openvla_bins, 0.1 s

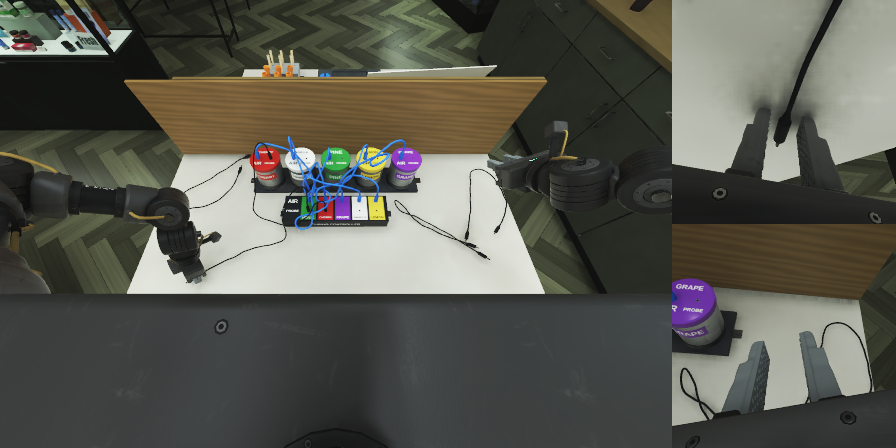R 419 -159 573, 0 -44 90, 95 -28 -14, 28. L -436 159 694, -28 61 74, 60 71 -36, 24. Base. Head 0 63. Camera 705, 0 -46 -89

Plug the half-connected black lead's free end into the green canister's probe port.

128 128 128 128 128 128 64 128 128 128 128 128 128 1 128 128 128 128 128
